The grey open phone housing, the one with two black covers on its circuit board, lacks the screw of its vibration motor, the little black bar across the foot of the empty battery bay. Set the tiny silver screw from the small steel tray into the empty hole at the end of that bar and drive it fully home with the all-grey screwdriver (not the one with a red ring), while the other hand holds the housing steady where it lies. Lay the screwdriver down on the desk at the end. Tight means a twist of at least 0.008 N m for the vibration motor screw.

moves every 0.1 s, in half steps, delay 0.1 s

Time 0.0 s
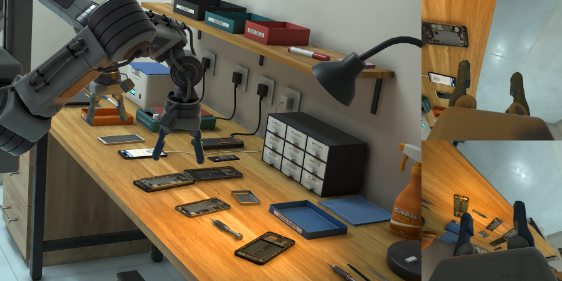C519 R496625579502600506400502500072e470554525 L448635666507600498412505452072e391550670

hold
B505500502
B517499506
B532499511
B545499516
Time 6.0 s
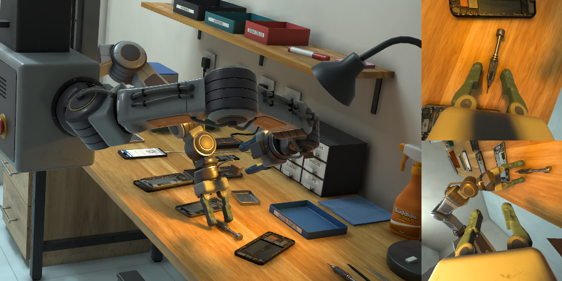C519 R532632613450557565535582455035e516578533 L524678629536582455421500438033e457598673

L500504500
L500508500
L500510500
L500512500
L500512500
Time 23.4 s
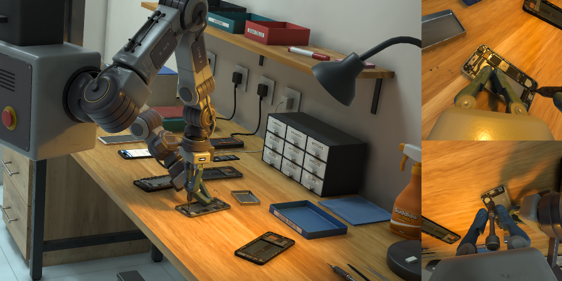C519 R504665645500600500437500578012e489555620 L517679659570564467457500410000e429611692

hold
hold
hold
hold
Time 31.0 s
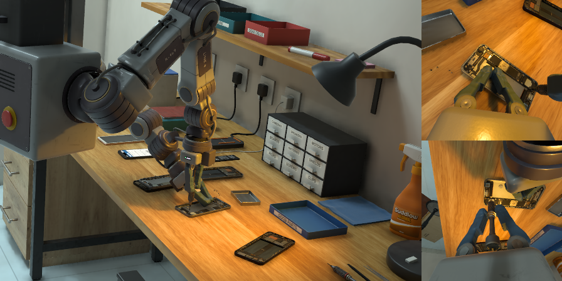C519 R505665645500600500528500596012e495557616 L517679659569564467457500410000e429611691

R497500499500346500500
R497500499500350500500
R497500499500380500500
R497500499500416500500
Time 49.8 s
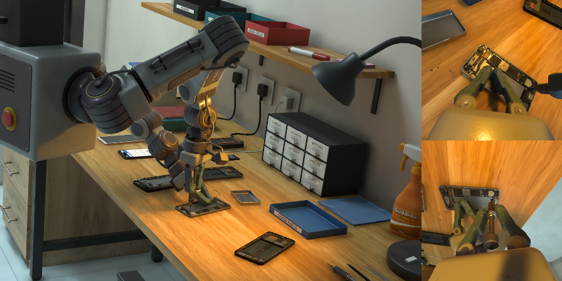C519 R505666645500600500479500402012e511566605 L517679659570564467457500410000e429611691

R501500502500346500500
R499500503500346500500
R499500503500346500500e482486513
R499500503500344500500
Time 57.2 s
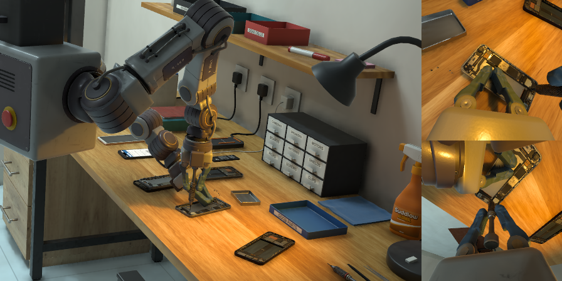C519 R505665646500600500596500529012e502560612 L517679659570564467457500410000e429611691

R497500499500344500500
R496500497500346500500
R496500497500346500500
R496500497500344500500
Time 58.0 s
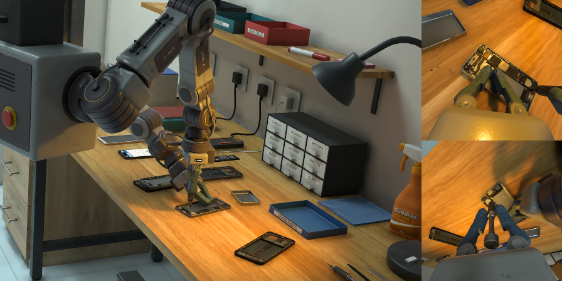C519 R504665645500600500456500590012e493556617 L517679659570564467457500410000e429611691

R499500498500452500500
R497500499500476500500
hold
hold
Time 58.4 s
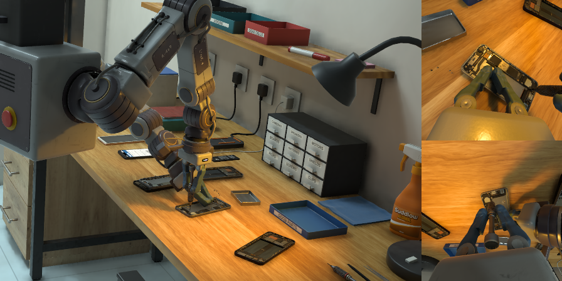C519 R504665645500600500432500573012e492556618 L517679659569564467457500410000e429611691

hold
hold
R499504498
R499506498
R499508498500498500500
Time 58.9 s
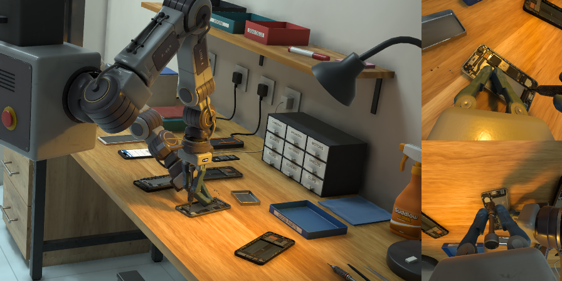C519 R504666645500600500432500573012e492556618 L517679659569564467457500410000e429611691

R498508501500502500500
R498506501500522500500
R498504501500548500500
R498504501500586500500
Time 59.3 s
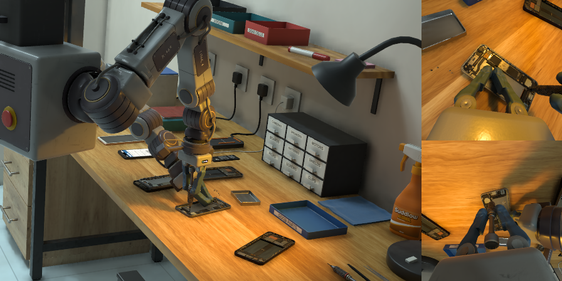C519 R504666645500600500444500583012e493557618 L517679659569564467457500410000e429611691

R499504503500620500500
R499504503500642500500
R499504503500654500500e535514480
R499504503502656499500
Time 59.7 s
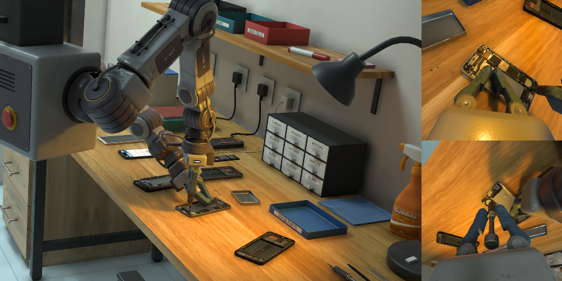C519 R504666645500600500507500600012e496558616 L517679659569564467457500410000e429611691

R501504502502658499500
R502504504500658500500
R504504503501658502500
R503504501501658502500
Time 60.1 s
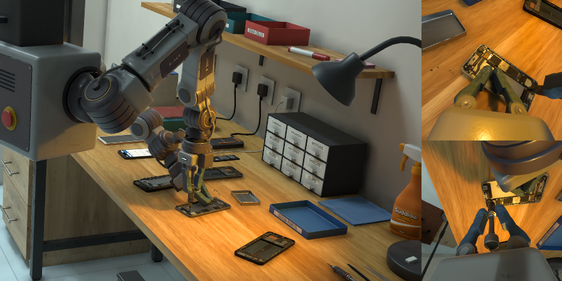C519 R505666646500600499581500558012e501560613 L517679659569564467457500410000e429611691

R503504501502658499500
R502504499502658499500e533524481
R504504498500660500500
R503504496500660500500
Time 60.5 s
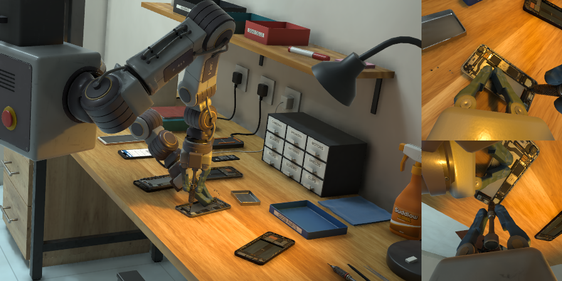C519 R505666646500600500597500474012e506563610 L517679659569564467457500410000e429611691

R502504495500658500500
R500504496500658500500
R499504494500658500500
R499504494500658500500
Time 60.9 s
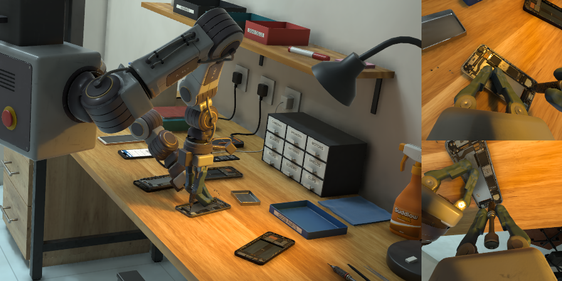C519 R506666645500600500541500409012e510565607 L517679659569564467457500410000e429611691

R497504495500658500500
R497504495500658500500 L496510497
R496504496500660500500
R494504496500660500500e521528485
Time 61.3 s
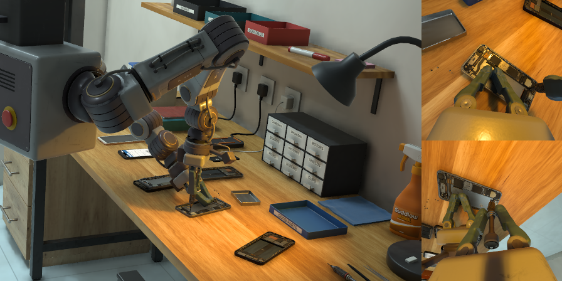C519 R506666645500600500455500411012e513568605 L517679659570564467457500410000e429611691

R494504496500656500500
R495504498500638500500
R495504498500616500500
R495498498501576502500 L496508497
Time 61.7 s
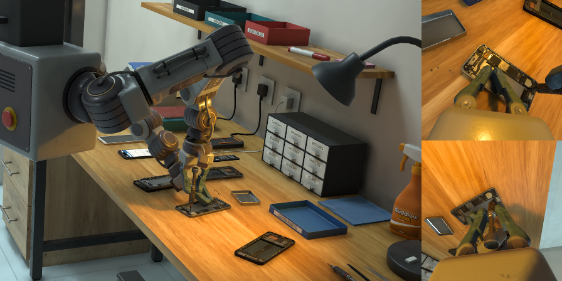C519 R505666645500600500403500476012e515572603 L517679659570564467457500410000e429611692

R497492499500542500500
R497492499
R497494499500506500500
R497498499
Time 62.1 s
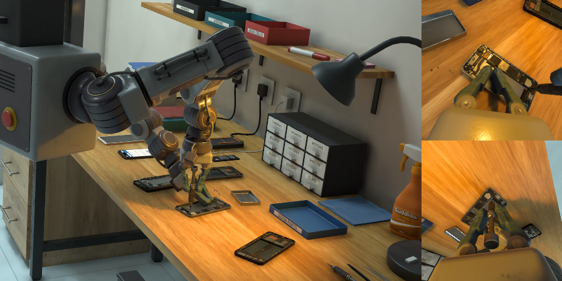C519 R505665645500600500401500487012e515572602 L517679659570564467457500410000e429611692

hold
hold
R499494498 L497506499
R501486497503498501500 L497502499501500502504
R507476492509492504500 L494490501
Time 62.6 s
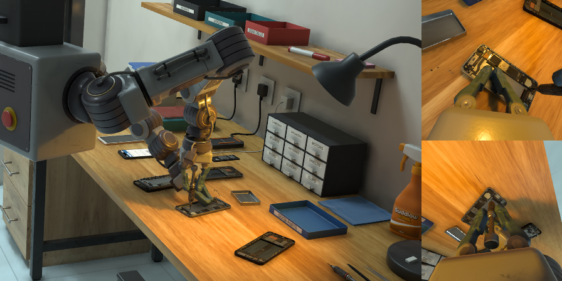C519 R505664644500600500401500487012e515571601 L517679659569564467457500410000e429611691

R517472485519484511500 L485476505501500502510
R536476473536472522500 L466454517501500502510
R552488461554458531500 L444438528501502502515
R565506450569450535500 L421430539504504507500
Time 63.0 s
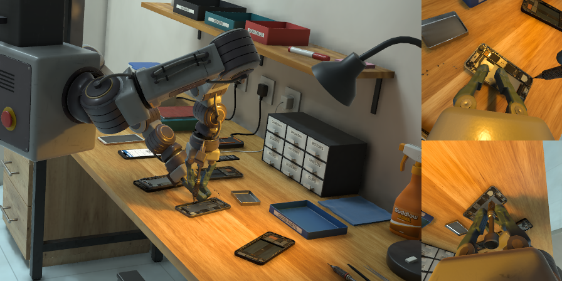C519 R511660640485597520405492469012e520573583 L511672662569565467457501410013e426604697

R569522446580446534500 L403428548504506513513
R564536448580450530500 L393430555506508517500
R557546454572458523500 L389434560508508521515
R542550463552472514500 L391438559511510521500
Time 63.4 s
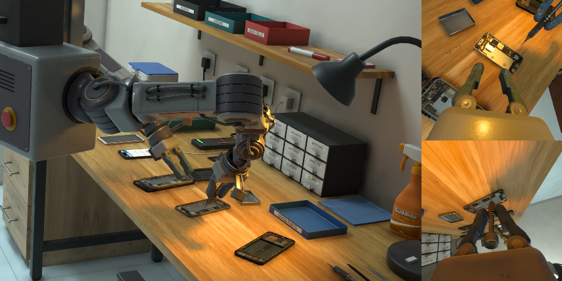C519 R521666632460577550419495442012e520589559 L494661671562572468454500411036e414590707

R529550472532482506500 L396442556511508521508
R517546480 L415452545509508518500
R513538487 L438466533504506513500
R512534488 L464480518
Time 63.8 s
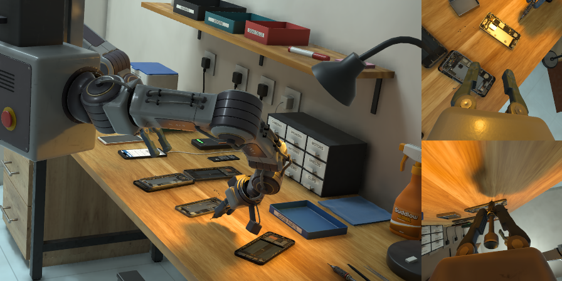C519 R524672629456571555422500438012e521594558 L481653678555578470451501413040e402578711

R512530488500500500500
R508528489
R507524492
R505520493
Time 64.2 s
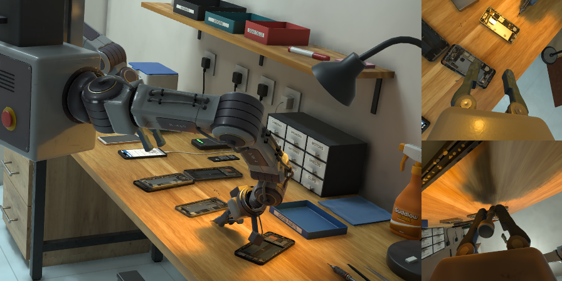C519 R526677627456571555422500437012e522595560 L479652679553579469450500414040e400577711

R504518496
R503512496
R501510497
hold
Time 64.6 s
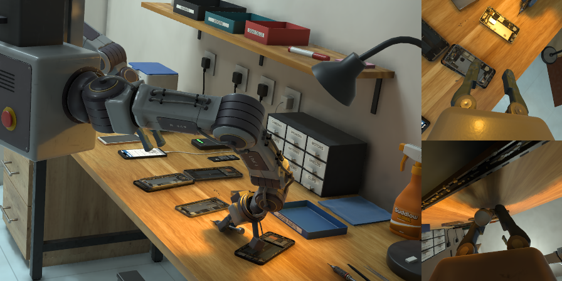C519 R526679626456571555422500438012e522596560 L479652679553579469450500414040e400577711

hold
hold
R500502500500500500514
hold
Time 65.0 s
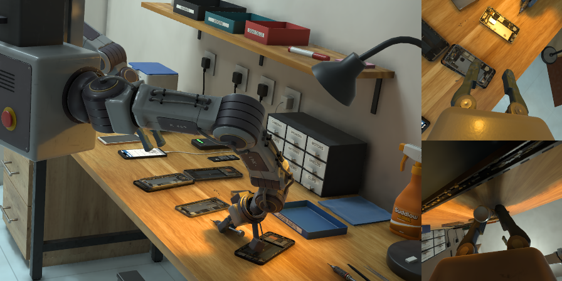C519 R526679626456571555422500437015e522596561 L479652679553579469450500414040e400577711

hold
hold
R503502505
hold
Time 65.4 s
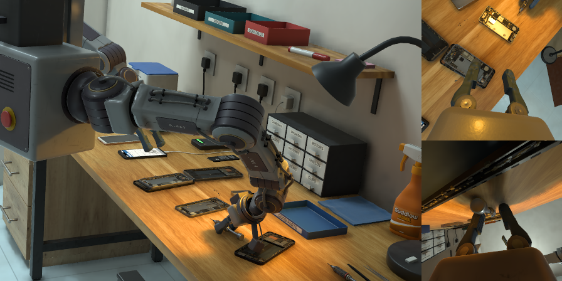C519 R526679626456571555422500437026e522596560 L479652679553579469450500414040e400577711

R502500504500500500503
R501496502
R503490501500500500506
R504476496499502498500
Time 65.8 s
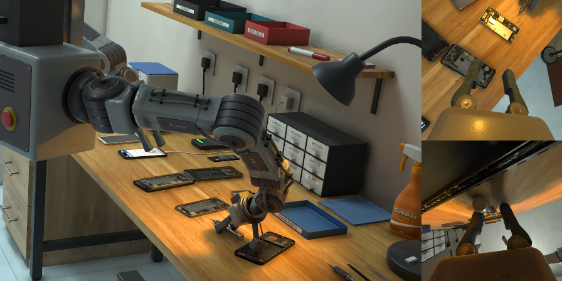C519 R526679626456571555422500437032e522596560 L479652679553579469450500414040e400577711

R509460491496502497506
R512440488494504496500
R514426488492506493507
R513418489489510492500
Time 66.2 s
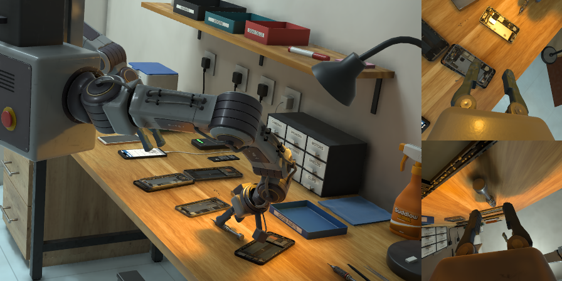C519 R529669624460574554420500440043e520593555 L479652679553579469450500414040e400577711

R511420490487510491503
R507434492487508493500
R506450495491506496500
hold
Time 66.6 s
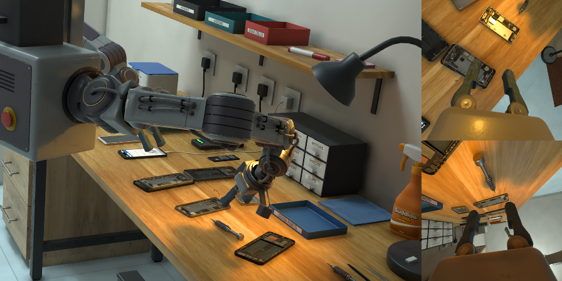C519 R530659623465578552417500444045e517592550 L479652679553579469450500414040e400577711

R502486499
hold
hold
hold
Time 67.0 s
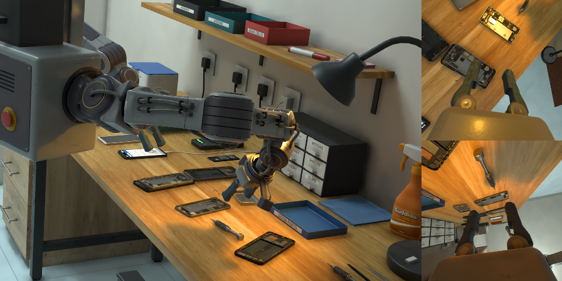C519 R530657623466579551417500444045e517592549 L479652679553579469450500414040e400577711

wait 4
R503500501
hold
hold
R500500500
hold
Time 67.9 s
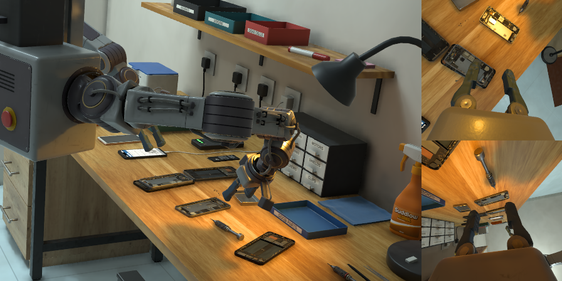C519 R530657623465579551417500444045e517591550 L479652679553579469450500414040e400577711

hold
hold
hold
hold
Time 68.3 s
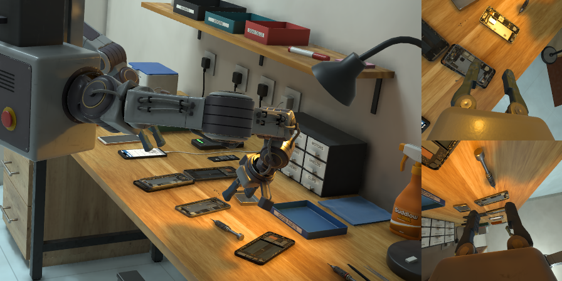C519 R530657623466579551417500444045e517591550 L479652679553579469450500414040e400577711

hold
hold
hold
hold
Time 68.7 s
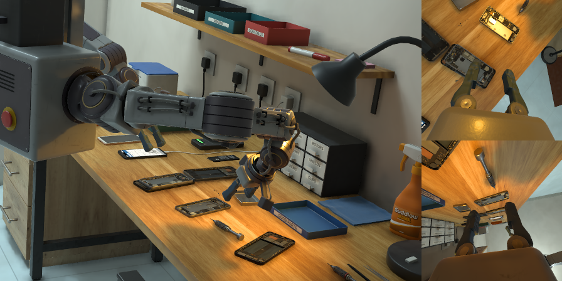C519 R530657623466579551417500444045e517591550 L479652679553579469450500414040e400577711

done
